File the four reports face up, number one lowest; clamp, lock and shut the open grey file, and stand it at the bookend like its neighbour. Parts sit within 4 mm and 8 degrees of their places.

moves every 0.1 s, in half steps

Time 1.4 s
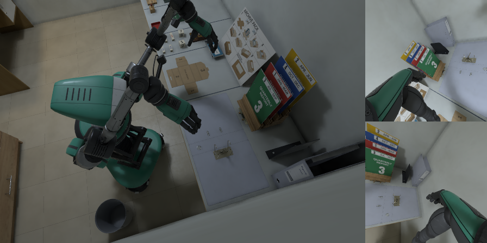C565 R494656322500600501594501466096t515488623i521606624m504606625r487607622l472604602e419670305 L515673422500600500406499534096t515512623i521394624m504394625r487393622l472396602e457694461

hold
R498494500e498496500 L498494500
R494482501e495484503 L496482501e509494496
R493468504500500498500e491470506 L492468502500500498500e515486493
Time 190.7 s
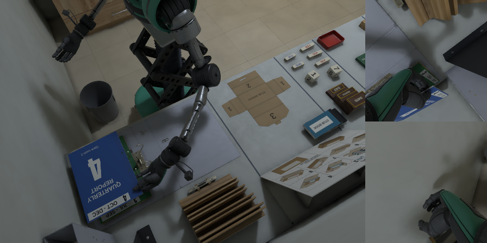C562 R338729470475477406436577498031t515524624i521570625m504570625r488570621l473572609e405709587 L446732309415492447504400509000t516457622i522446624m505445623r488444622l473444609e512713418

hold
hold
L504504502504500504500
L510510506508500504500
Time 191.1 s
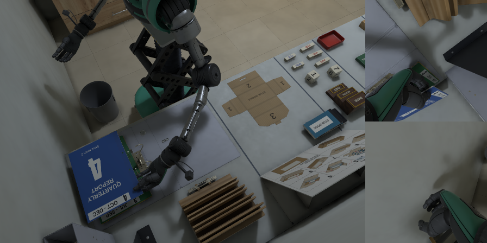C562 R338729470475477406436577498031t515524624i521570625m504570625r488570621l473572609e405709587 L447732309415492447504400508000t516457622i522446624m505445623r488444622l473444609e512713418

L518514508510500506500
L522518510512500506500
L518520508510500504500
L508518504
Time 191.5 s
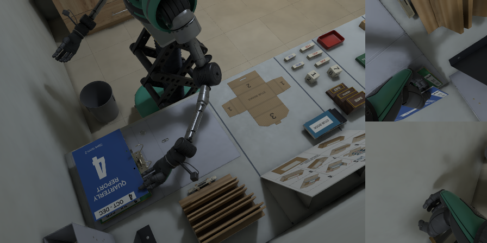C562 R338729470475477406436576498031t515524624i521570625m504570625r488570621l473572609e405709587 L451736311416494447507400501000t516457622i522446624m505445623r488444622l473444609e513713419

L502514502
L498510504i498525485r501509496
L498506504502500500500
L498506504504500498500
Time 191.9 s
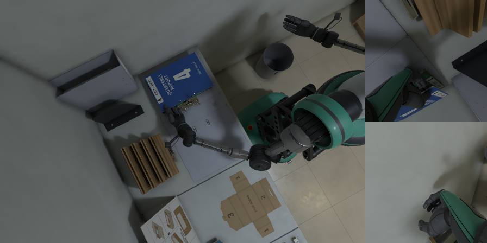C583 R637776417406477525498577564031t515524624i521570625m504570625r488570621l473572609e755756351 L479786303446494584500400493000t516457622i521446624m505445623r488444622l473444609e588761242

L500508502492500494500
L498510504486500492500
L496508504486500492500
L496504502490500494500
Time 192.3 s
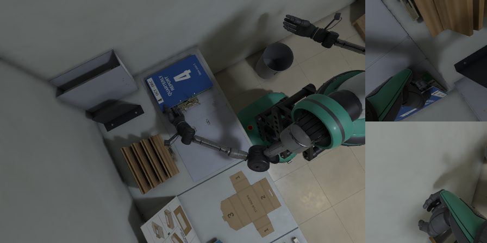C583 R637776417406477525498577564031t515524624i521570625m504570625r488570621l473572609e755756351 L479789304446504584496400502000t516457622i520446624m505445623r488444622l473444609e586759241

hold
L500500500
hold
hold
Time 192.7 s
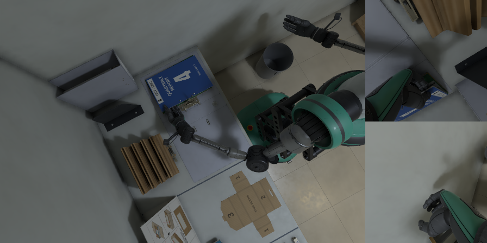C583 R637776417406477525498577564031t515524624i521570625m504570625r488570621l473572609e755756351 L479789304446507584495400505000t516457622i520446624m505445623r488444622l473444609e585759241

hold
hold
L502498502500500498500
hold
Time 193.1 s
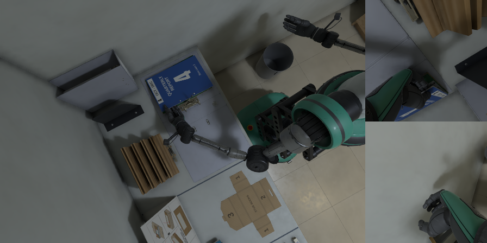C583 R637776417406477525498577564031t515524624i521570625m504570625r488570621l473572609e755756351 L479790304446507584494400505000t516457622i520446624m505445623r488444622l473444609e585759241

hold
hold
R496490504508498498500 L500498502496502496500
R492480506516498496500e498496518 L498498500488506494500
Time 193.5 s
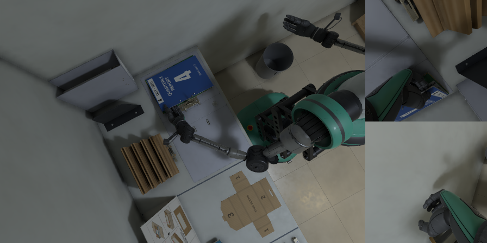C583 R637776417406477524498575566031t515524624i521570625m504570625r488570621l473572609e755756351 L479790304447509584493400507000t516457622i520446624m505445623r488444622l473444609e584758241

R486468510526496494500e498492528 L498498500478508490500
R482458514532496494500e496490534 L498500500470510486500t504470483i499519490m500509495r501507497
R478454514536494492500e492488540 L500500500468508484500t501489495i500507497m500503498r500502499
R474454514536494492500e490488544 L500500498468506482500t500501500i500499500m500499500r500499500l501500500
